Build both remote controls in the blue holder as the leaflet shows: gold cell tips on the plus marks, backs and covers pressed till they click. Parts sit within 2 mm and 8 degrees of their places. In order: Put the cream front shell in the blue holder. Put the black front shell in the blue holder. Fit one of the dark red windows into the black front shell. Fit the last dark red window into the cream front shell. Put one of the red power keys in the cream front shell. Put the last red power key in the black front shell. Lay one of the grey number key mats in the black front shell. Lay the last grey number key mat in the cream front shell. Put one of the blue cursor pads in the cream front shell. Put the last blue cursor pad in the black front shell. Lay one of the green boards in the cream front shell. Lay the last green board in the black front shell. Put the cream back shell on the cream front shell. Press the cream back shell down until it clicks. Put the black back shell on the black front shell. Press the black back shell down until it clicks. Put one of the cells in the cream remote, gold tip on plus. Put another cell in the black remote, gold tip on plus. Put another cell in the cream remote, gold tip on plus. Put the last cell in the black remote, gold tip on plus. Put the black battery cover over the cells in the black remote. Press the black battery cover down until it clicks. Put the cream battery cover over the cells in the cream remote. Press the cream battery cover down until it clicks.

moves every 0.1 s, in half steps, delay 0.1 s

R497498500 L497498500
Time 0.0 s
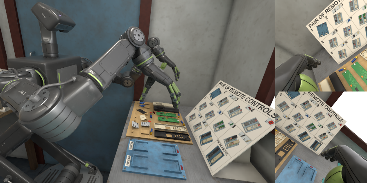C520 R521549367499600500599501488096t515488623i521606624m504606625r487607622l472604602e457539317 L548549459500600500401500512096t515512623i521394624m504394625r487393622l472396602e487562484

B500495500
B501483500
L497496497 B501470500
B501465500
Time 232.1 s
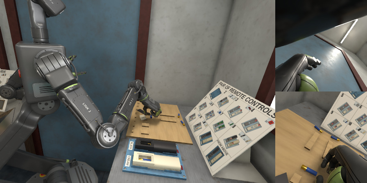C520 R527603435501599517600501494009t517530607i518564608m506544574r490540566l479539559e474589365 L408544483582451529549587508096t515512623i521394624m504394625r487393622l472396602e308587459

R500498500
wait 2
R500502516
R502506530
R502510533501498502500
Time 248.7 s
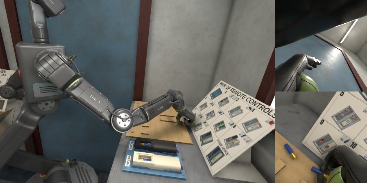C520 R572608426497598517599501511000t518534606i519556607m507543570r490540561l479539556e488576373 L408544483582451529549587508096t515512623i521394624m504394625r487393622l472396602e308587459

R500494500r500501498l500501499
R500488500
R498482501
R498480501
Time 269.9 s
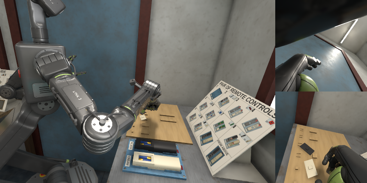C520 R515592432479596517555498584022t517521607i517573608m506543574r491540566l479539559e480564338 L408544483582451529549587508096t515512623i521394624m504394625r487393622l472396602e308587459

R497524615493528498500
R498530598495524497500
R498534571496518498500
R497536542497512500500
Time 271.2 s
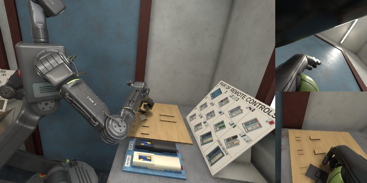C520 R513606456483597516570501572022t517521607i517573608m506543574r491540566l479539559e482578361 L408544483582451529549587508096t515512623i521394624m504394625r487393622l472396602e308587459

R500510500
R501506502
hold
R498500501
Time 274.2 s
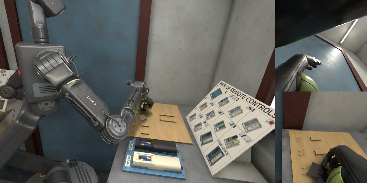C520 R513603456483597516570501572014t517526607i518567608m506543568r490541561l478540555e483577361 L408544483582451529549587508096t515512623i521394624m504394625r487393622l472396602e308587459

hold
hold
R500476482500496500500
R501456459502490499500
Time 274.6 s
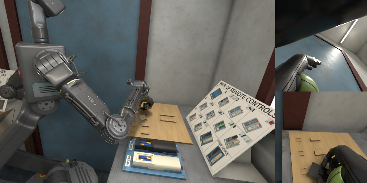C520 R513601454483597515569501572014t517526607i518567608m506543568r490541561l478540555e484576359 L408544483582451529549587508096t515512623i521394624m504394625r487393622l472396602e308587459

R500452425502482499500
R501460398502474499500
R500470382504472499500
R501480380503470500500
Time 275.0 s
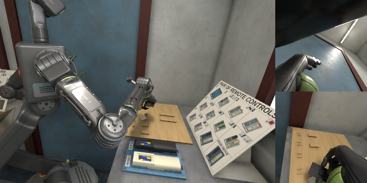C520 R514593434482597515556498583014t517526607i518567608m506543568r490541561l478540555e480564339 L408544483582451529549587508096t515512623i521394624m504394625r487393622l472396602e308587459

R501486387503472500500
R502490394503474500500
R503494412503478500500
R503498436501482502500e478440466
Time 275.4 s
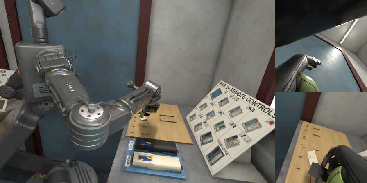C520 R514590411480597514540495592014t517526607i518567608m506543568r490541561l478540555e472544321 L408544483582451528549587508096t515512623i521394624m504394625r487393622l472396602e308587459

R502500451500486500500e477502483
R500500452500486500500e469550490
R501500443501486502500
R501506419501480502500
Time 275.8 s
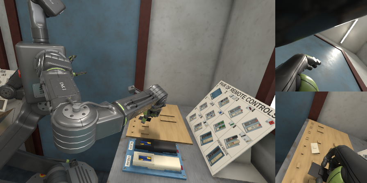C520 R514590399478597513529494595014t517526607i518567608m506543568r490541561l478540555e466550318 L408544483582451529549587508096t515512623i521394624m504394625r487393622l472396602e308587459

R502512397501474502500
R502520397501474502500
R501528414500478500500
R501536446498486501500
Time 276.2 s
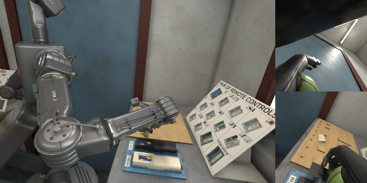C520 R514594378477597512512491599014t517526607i518567608m506543568r490541561l478540555e459558317 L408544483582451529549587508096t515512623i521394624m504394625r487393622l472396602e308587459

R501536477
R502522496
R501506502497498500500
Re502494499
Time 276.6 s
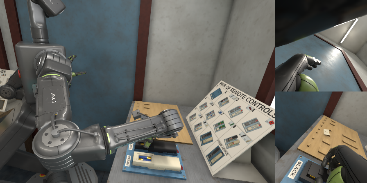C520 R514600374476596510510492599014t517526607i518567608m506543568r490541561l478540555e459559317 L408544483582451529549587508096t515512623i521394624m504394625r487393622l472396602e308587459

hold
hold
R501506502498500501500
R501510502
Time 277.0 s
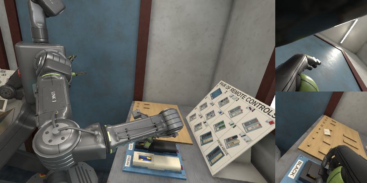C520 R514600374475596509509493599014t517526607i518567608m506543568r490541561l478540555e459558317 L408544483582451529549587508096t515512623i521394624m504394625r487393622l472396602e308587459

R503508503
R501506502
R500502503
hold
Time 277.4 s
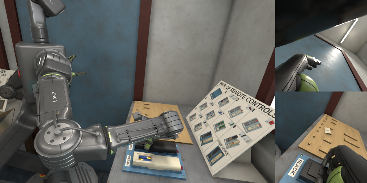C520 R514601374475596509509493599014t517526607i518567608m506543568r490541561l478540555e459558317 L408544483582451529549587508096t515512623i521394624m504394625r487393622l472396602e308587459

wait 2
Rt500501500i500498499
Rt501500500i500499500
Rt500498500i500502500
Rt500495501i500505500
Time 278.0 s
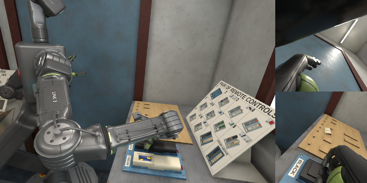C520 R514602374475596509509493599015t518525607i517567609m506543568r490541561l478540555e459558317 L408544483582451529549587508096t515512623i521394624m504394625r487393622l472396602e308587459

Rt499494501i500506500
Rt499496500
Rt499497500
hold
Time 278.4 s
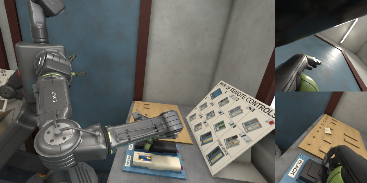C520 R514601374475596509509493599023t517520607i517573609m506543568r490541561l478540555e459558317 L408544483582451529549587508096t515512623i521394624m504394625r487393622l472396602e308587459

R501498502t499498500
R501494502
R501486502
R500476503t500501500m500500502r500500502l500500501
R500474503t500502500i499500499m500500504l500500502
